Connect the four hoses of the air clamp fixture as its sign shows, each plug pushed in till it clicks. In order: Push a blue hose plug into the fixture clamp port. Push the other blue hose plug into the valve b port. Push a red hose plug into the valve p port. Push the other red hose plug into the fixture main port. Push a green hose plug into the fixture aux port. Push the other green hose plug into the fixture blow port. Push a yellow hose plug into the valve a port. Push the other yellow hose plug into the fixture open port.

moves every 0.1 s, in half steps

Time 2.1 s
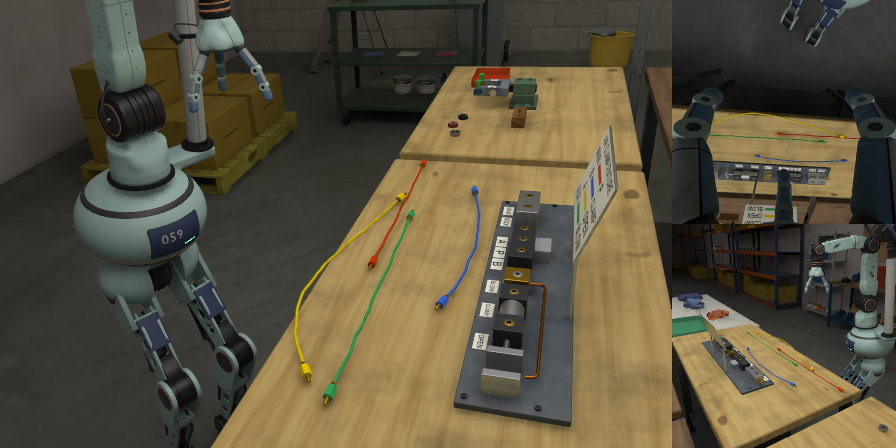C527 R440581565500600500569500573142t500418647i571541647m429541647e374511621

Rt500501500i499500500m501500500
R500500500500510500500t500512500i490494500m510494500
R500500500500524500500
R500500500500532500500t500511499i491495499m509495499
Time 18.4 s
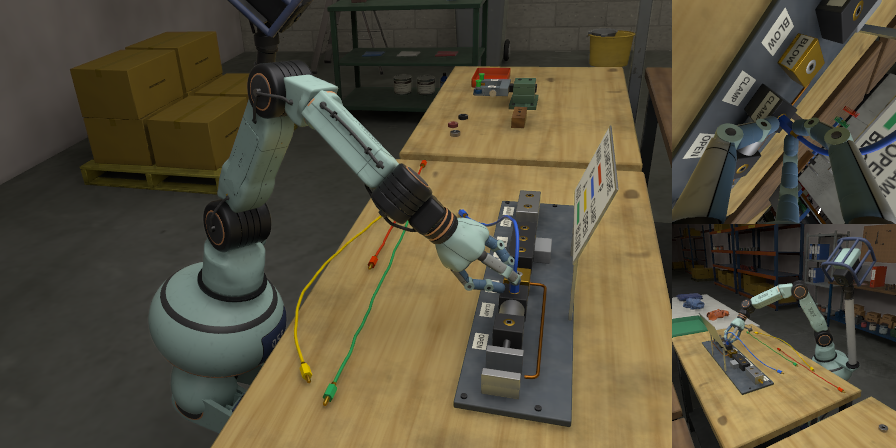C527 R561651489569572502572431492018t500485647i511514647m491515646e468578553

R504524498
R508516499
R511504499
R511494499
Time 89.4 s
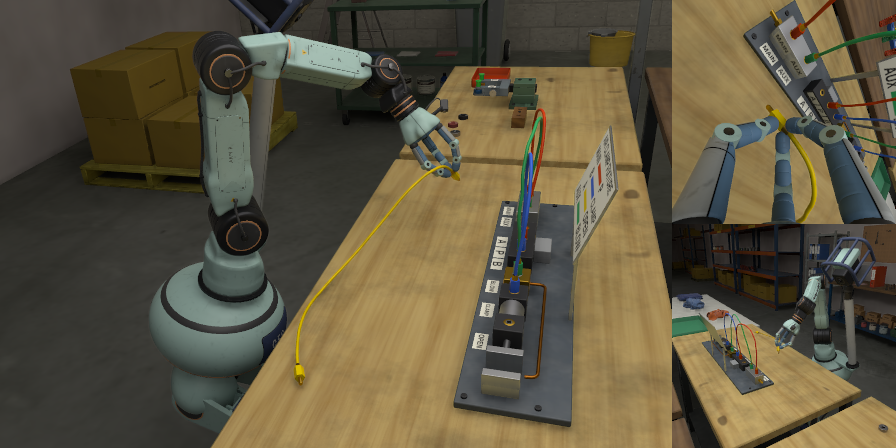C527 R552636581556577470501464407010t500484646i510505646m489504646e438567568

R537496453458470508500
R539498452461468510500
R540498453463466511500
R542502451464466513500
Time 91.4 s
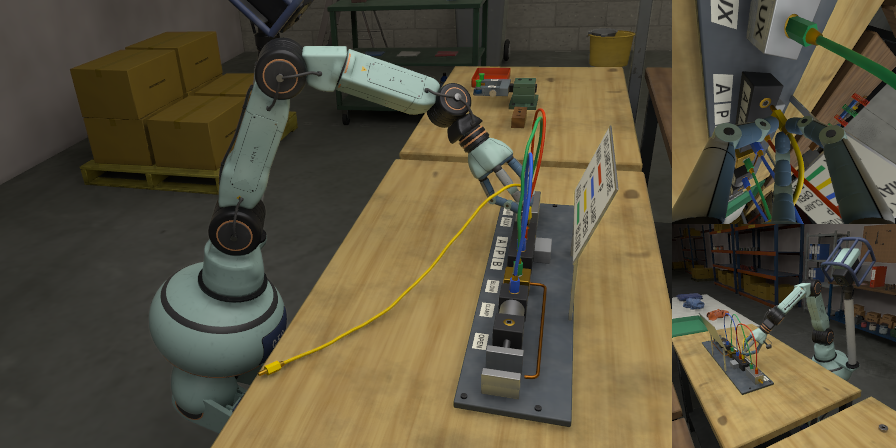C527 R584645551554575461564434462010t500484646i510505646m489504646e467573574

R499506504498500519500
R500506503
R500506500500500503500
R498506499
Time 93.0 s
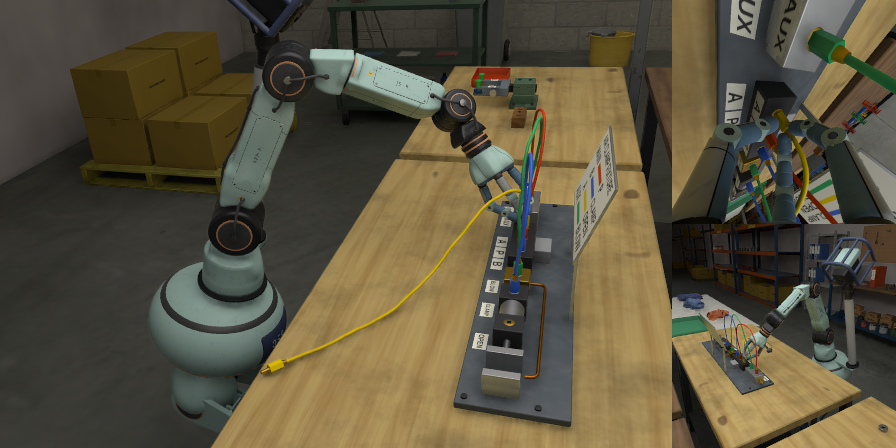C527 R583651552549577460568437462013t500484646i509510646m489508647e470575574

R496536502
R497534500
R497534500
hold
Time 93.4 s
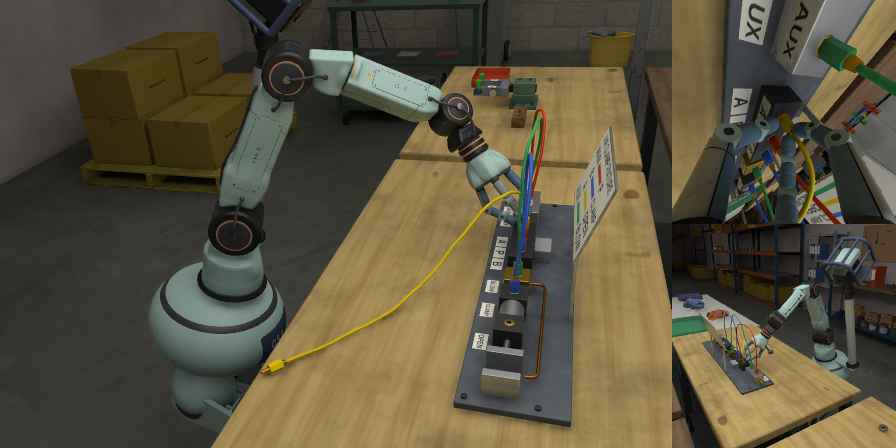C527 R582653553550577460568436463019t500484646i508516647m489514647e470575574

hold
hold
R507516495
R509504492
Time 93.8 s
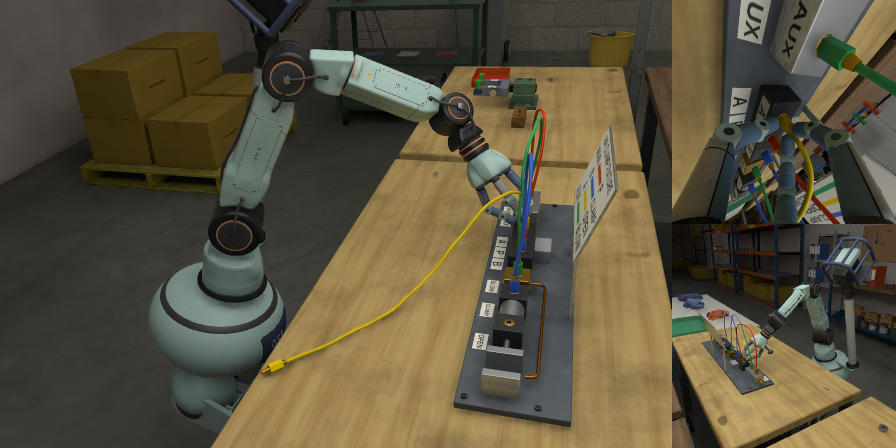C527 R582652552550577460568437463016t500484646i509513647m489511647e470575574

R509494492
R508486493
R505488497i491496496m510497496
Ri490500496m509501496
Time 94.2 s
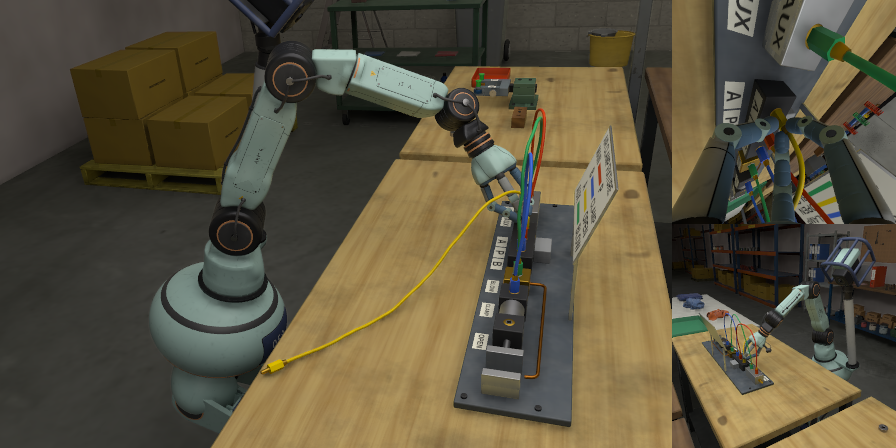C527 R584650551548578461569439462009t500484646i510505646m490503646e471575574

Ri490502496m509503497
R500496500
Rt500498500i506504500m494507501
Ri507504500m493508501
R499496502i508504500m493508501
R489494507i504502500m494505500
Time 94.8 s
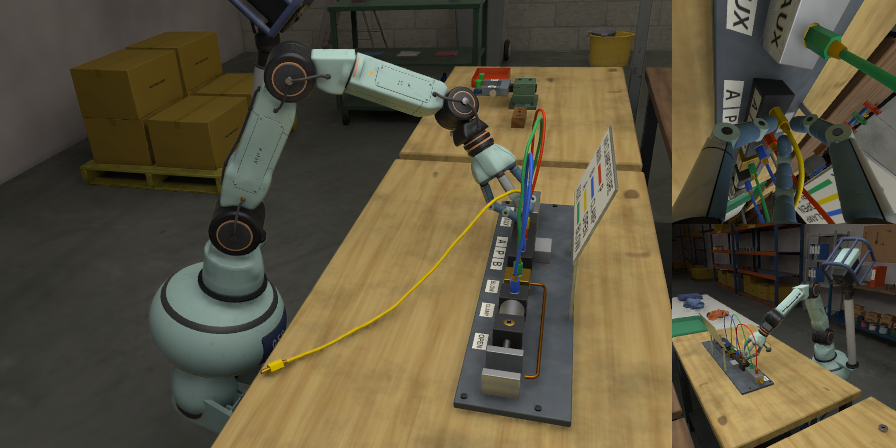C527 R584650551548578461569438462020t500483646i515509646m485510647e471575574

R476486514i501500500m496503500
R460474522i499499500
R444464525501498506500m501499500
R425452517502492514500m503497500
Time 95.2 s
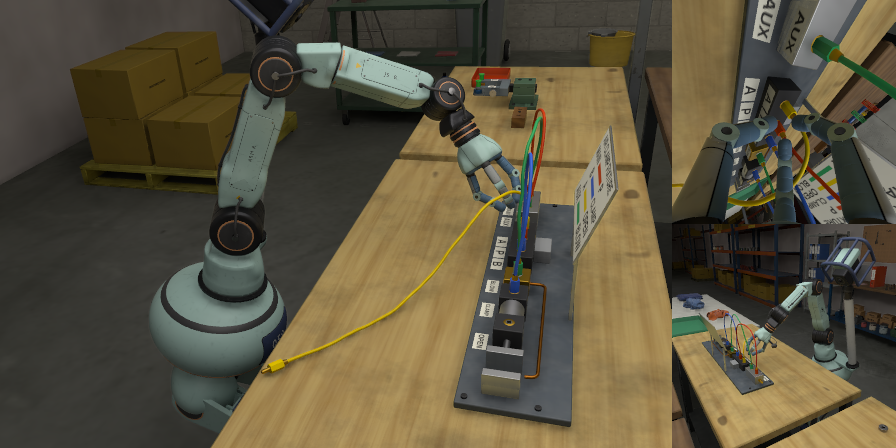C527 R575644556548579461570439463023t500482646i516509646m481512647e462572574

R412442501501488521500
R407436482500484528500
R409438466502484532500
R412444450503482535500
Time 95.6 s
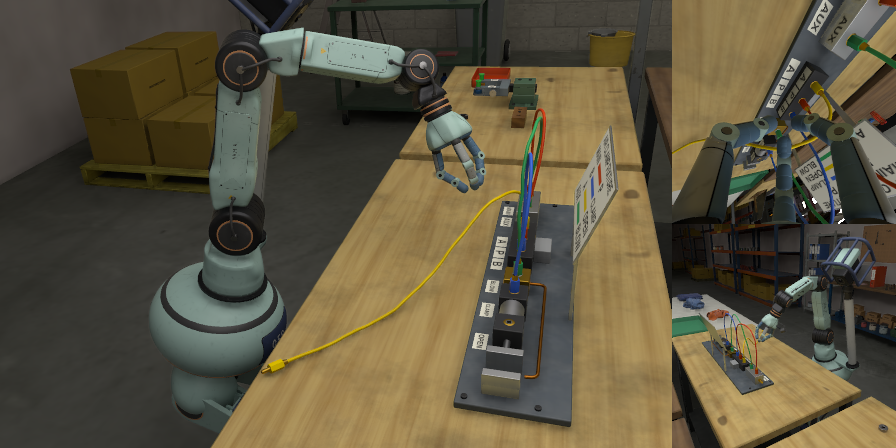C527 R555631553536587466584453471020t500482646i516509646m484509646e447568574

R413452439501480537500
R414466431502478540500
R413480423500478541500
R416494420500478541500
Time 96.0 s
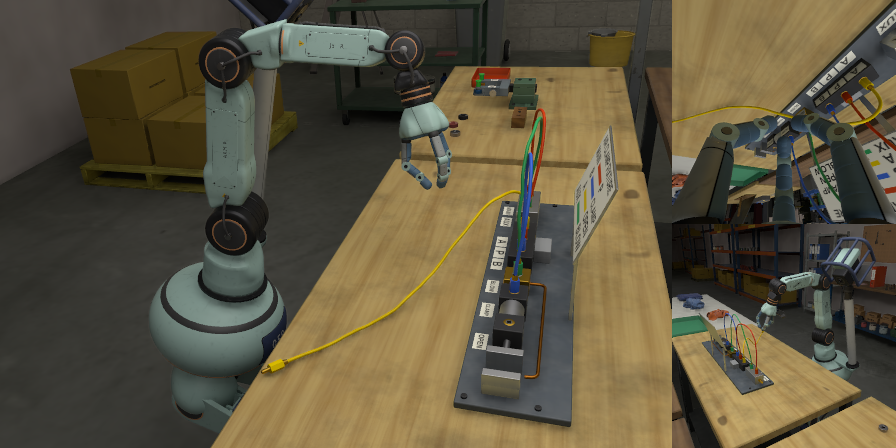C527 R536624538516594471597479486020t500482646i516509646m484509646e441567576

R415502417502478542500
R418512414501478544500
R421520414501478544500
R422526415501476544500
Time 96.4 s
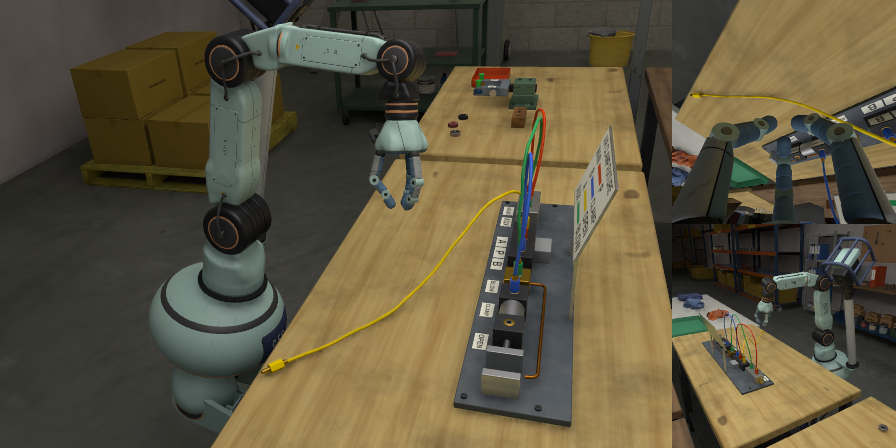C527 R517626520492596473600510503020t500482646i516509646m484509646e446567577

R422530415499476543500
R425534414499478543500
R425536414500478541500
R427540416500478541500
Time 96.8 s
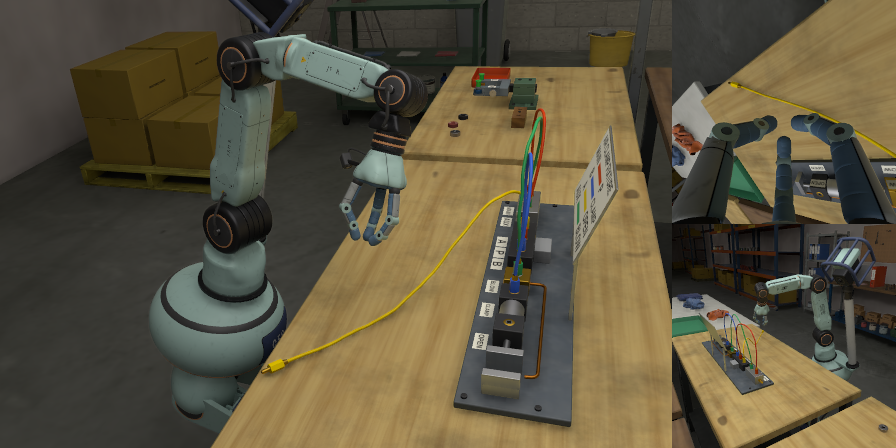C527 R500633502468590470590539520020t500482646i516509646m484509646e452569573

R425542417499478540500
R424546419498478537500
R426550420501480534500
R427558421499482533500
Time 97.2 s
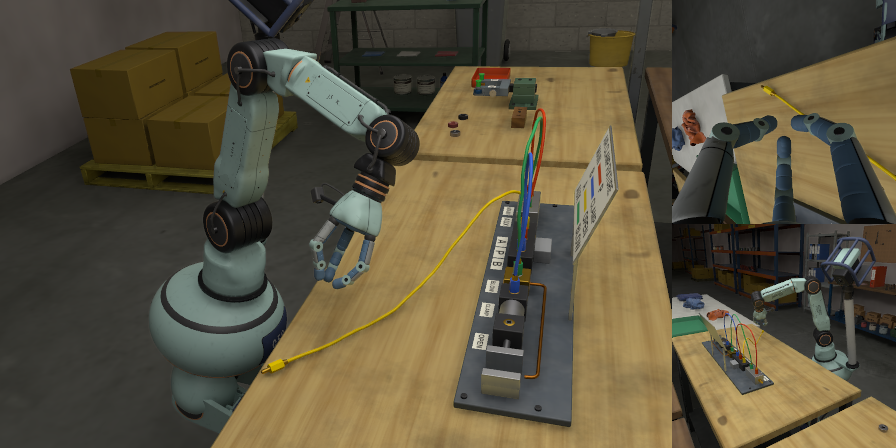C527 R484643484450579464572561533020t500482646i516509646m484509646e458571568

R432562428499484530500
R439566438500486523500
R449568452500490516500
R462562467
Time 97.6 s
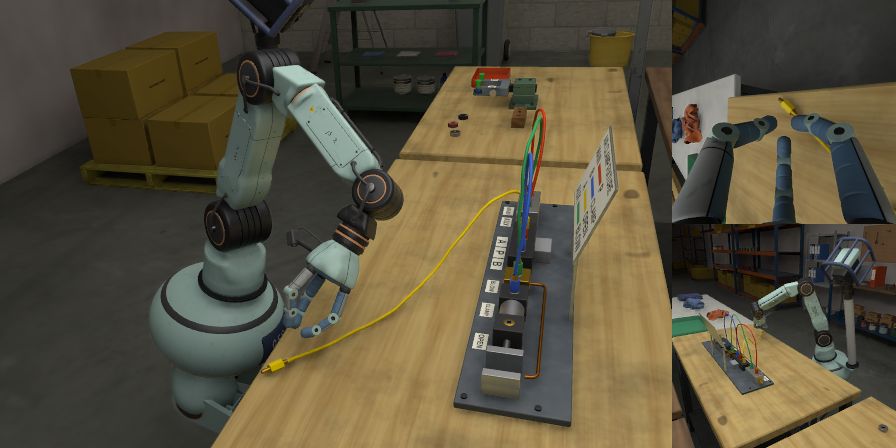C527 R470656471441569458557572539020t500482646i516509646m484509646e462574560

R477550481
R491526493
R497508498
hold
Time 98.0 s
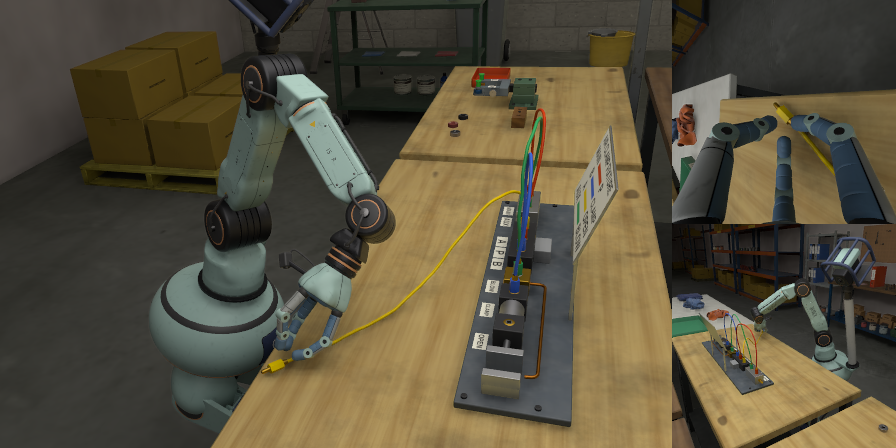C527 R467663468441569458556573539020t500482646i516509646m484509646e464575556

hold
R493506497499498502500
R485512493
R485518493
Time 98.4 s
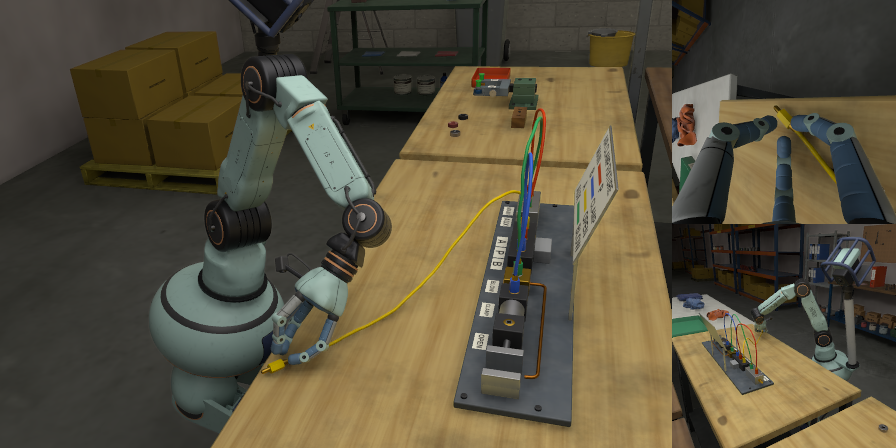C527 R465664467441568457555573540020t500482646i516509646m484509646e464575556

R490520497
R496520499
R498516499
hold
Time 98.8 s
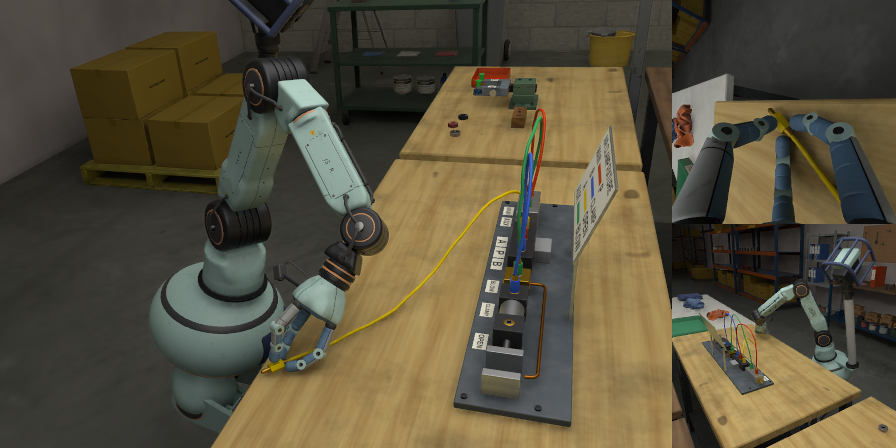C527 R465668467441568457555573539018t500482646i516507646m485507646e465576554

R500506500i500502501
Ri500503501m500503501
Ri500504501m500504501
Rt500502501i490497500m510497500
Ri484495495m515495495
Rt500502500i486496495
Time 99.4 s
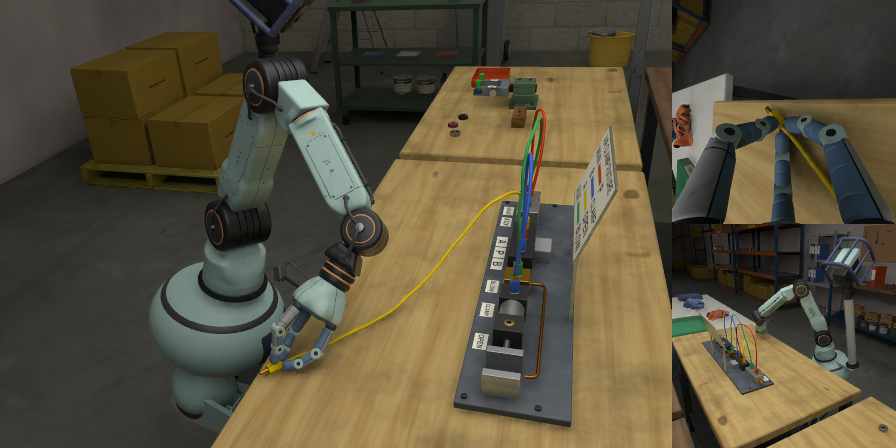C527 R464668467441568457555573540009t500484647i510503646m490503646e465576554

Ri491499496m509499496
Rt500502499i491501497m509501497
hold
Rt500503499
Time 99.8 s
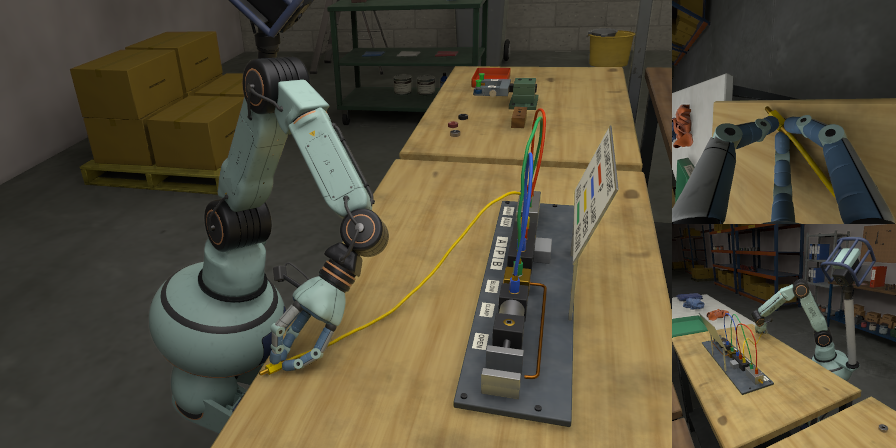C527 R464668467441568457555573540009t500485647i510504646m490504646e465576554

hold
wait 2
R507478501501500498500
R516450500502502494500
R527426498505504484500t500499500
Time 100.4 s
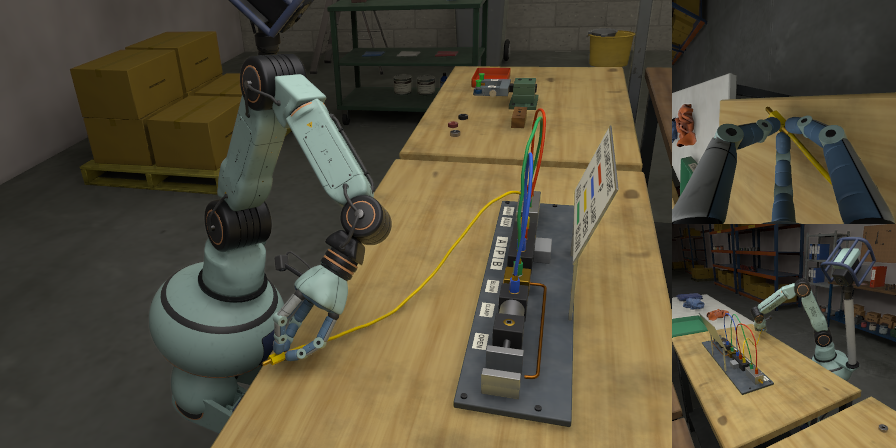C527 R467661467443571459558571540008t500486646i510505646m490505646e463575556

R535412497509508476500
R545408498512512469500
R558410498513514464500
R568416498514516460500
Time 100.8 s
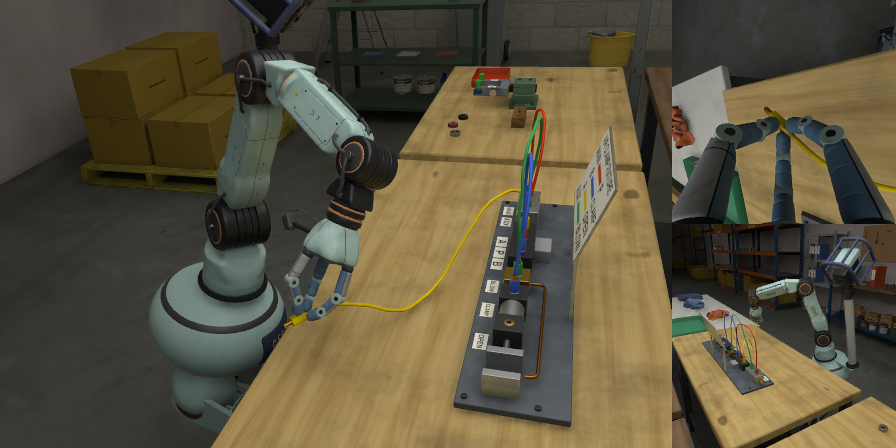C527 R479641467459586470577550539009t500485646i510505646m490505646e460573559

R578424498514518457500t500499501
R582436497517518457500
R588446496518520455500
R589456497518522455500
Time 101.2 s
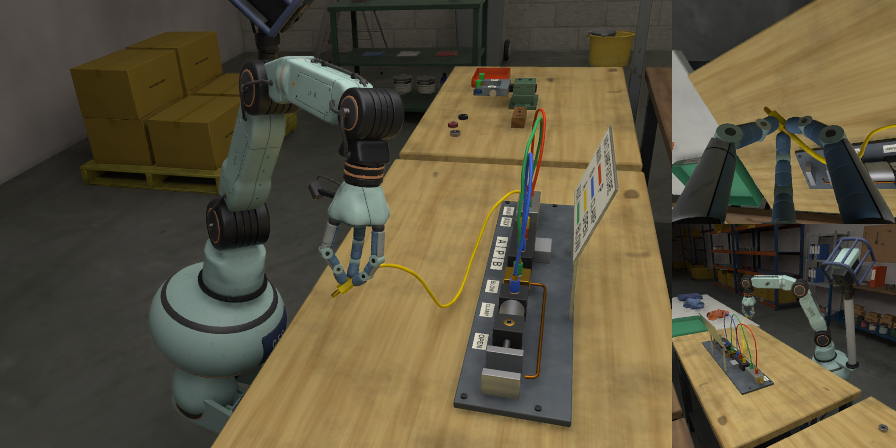C527 R498628467487598486594517531010t500485647i510505647m490505646e463576552

R591464498517522457500
R594470498517524457500
R597476498518524455500
R599480497515520453500
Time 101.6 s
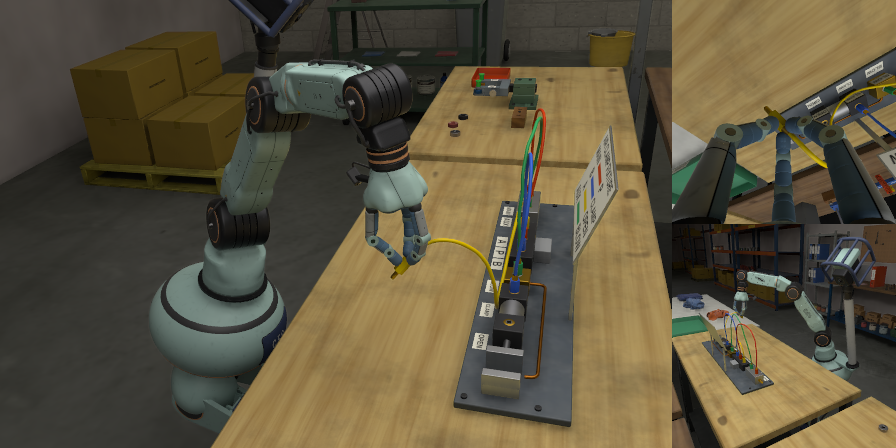C527 R520621467518598498597483515010t500484647i510505647m490505646e466582542

R601484499510518452500
R602492500506516451500
R604506501504514450500
R590538500503512454500
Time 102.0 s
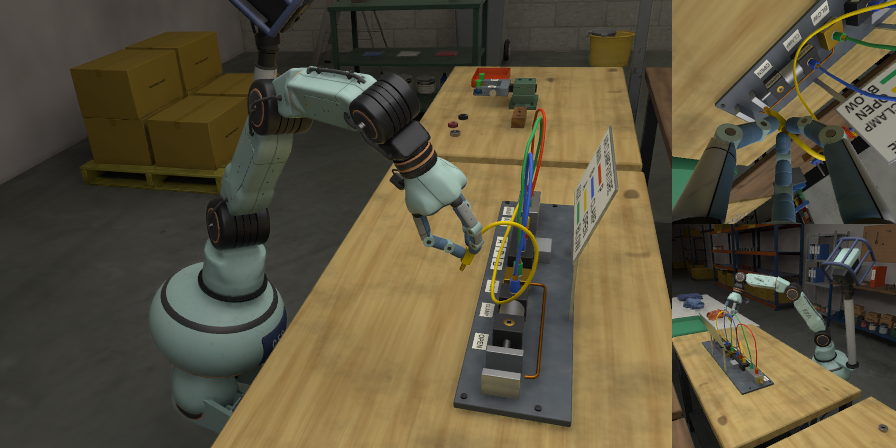C527 R543620468551586499586450504010t500484647i510505647m490505646e467583541

R568570498504512460500
R548590497503512464500
R532592498502510471500
R527576498502506481500
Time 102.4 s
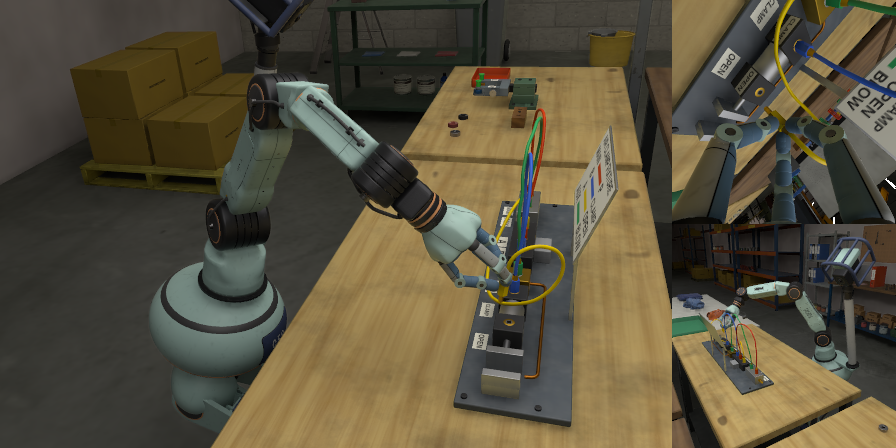C527 R554637468570572497572430497010t500484647i510505647m490505646e467581544

R524556499
R513530500
hold
hold
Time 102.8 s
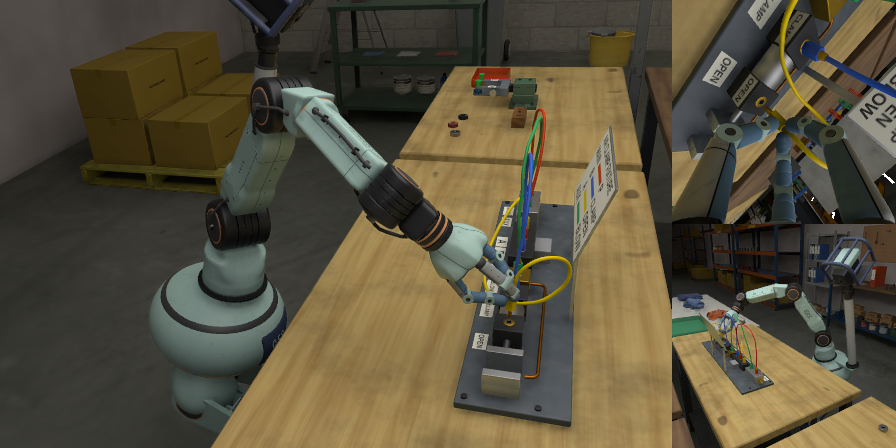C527 R556642467571571497571429497010t500484647i510505647m490505646e468582543

R500502500
hold
hold
hold
R497504500499500494500
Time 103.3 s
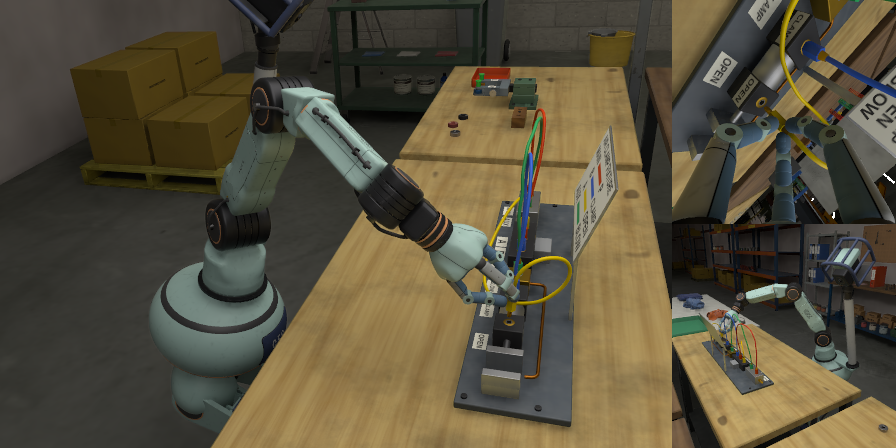C527 R556642467571571497571429497010t500484647i510505647m490505646e468582543

R496510502499500489500
R494512501499500489500
R496510499499500489500
R497508500
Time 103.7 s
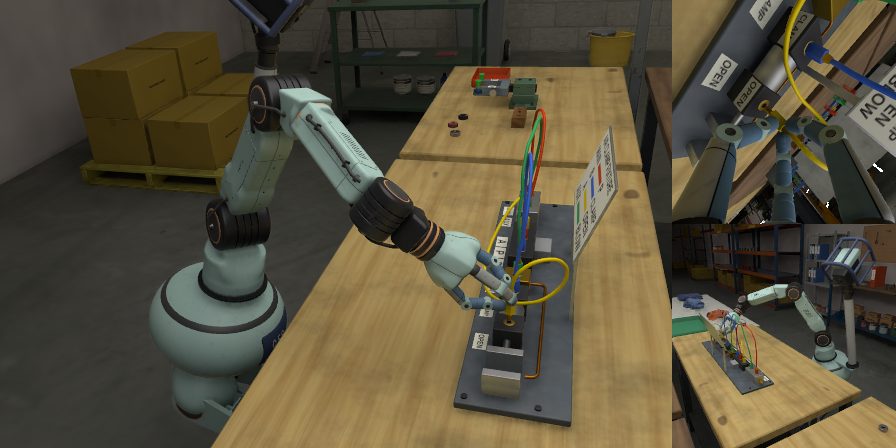C527 R555644467576565496565424497010t500484647i510505646m490505646e467582543

R499506502
R500508500
R500510500
R500512500
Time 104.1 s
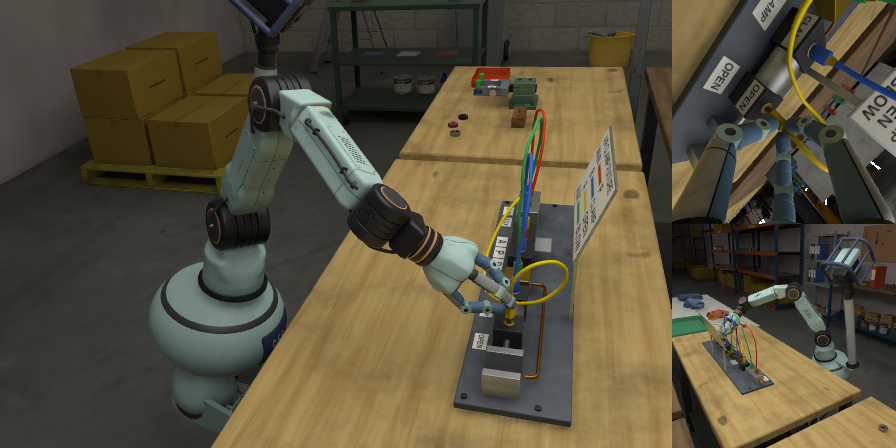C527 R555646467577564496564423497010t500484647i510505647m490505646e468582543

R500514500
hold
hold
hold
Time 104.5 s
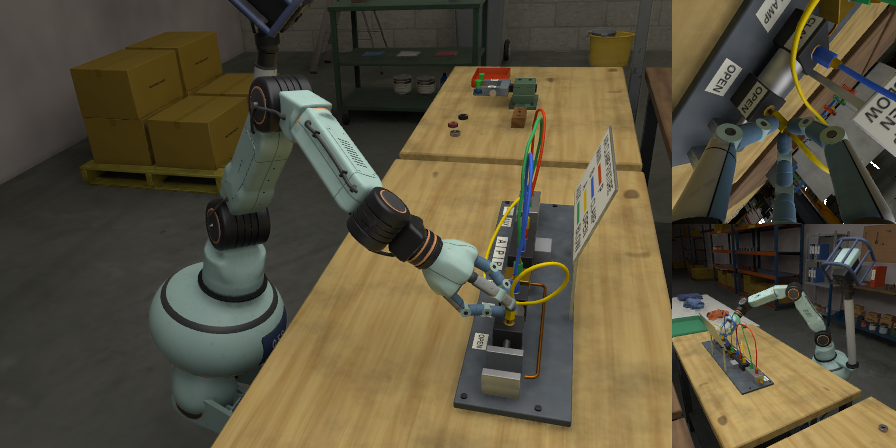C527 R555647468577564496564423498011t500484647i510507647m489507647e468582543

R499516502
R496524502
R494526501
R496530499m509495496
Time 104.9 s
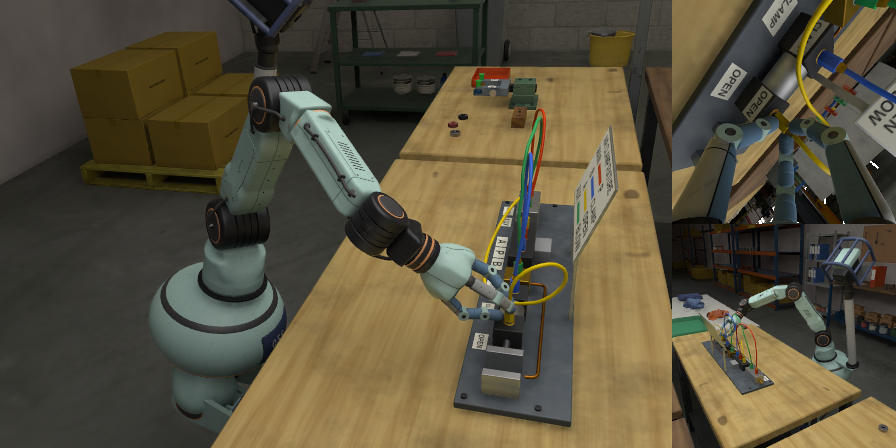C527 R554649468577563496563423498014t500484647i510510647m489510647e468582543

R496534499i491492495m509493495
R496534499m509491495
R497530500i491491495m509491495
Rt500497500m509490495
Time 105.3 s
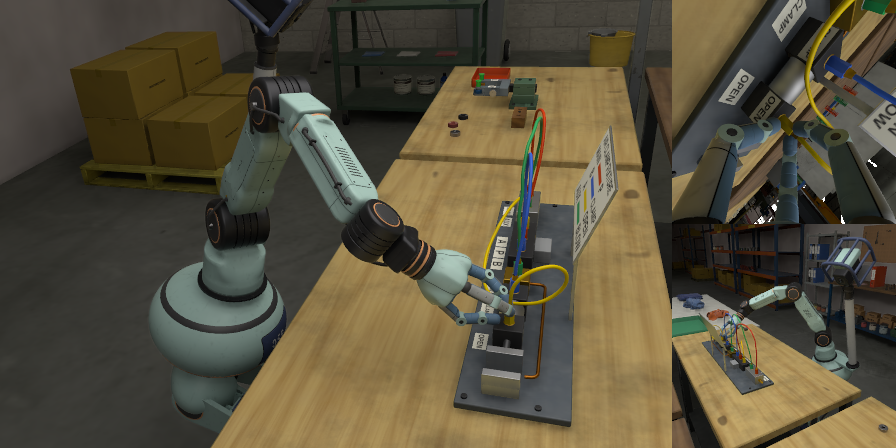C527 R553652468578563495563422498017t500487646i510515648m490515647e468582542

R501526498t500494501
hold
R501522498
R506512499
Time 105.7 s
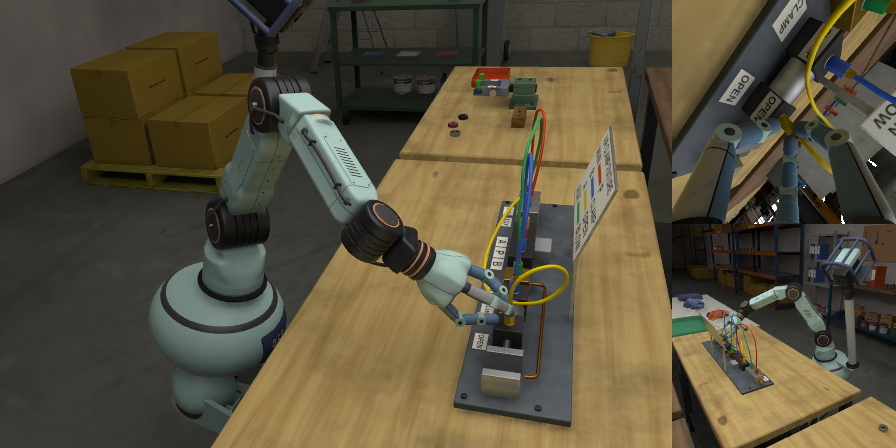C527 R553652468578563495563422498018t500486645i510516648m490516647e468582542

R510502497
R512492497
R511486499t500501501
R507490501i490497496m508497497
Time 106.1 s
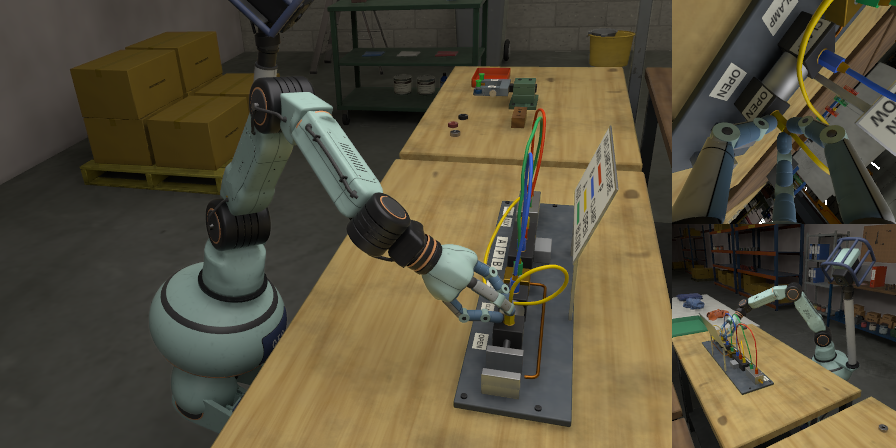C527 R555649468577564496564423497011t500483647i510505647m490505646e468582542

R503494500i491501497m507502498
Ri491503497
hold
Rt500497500i506505500m493505500
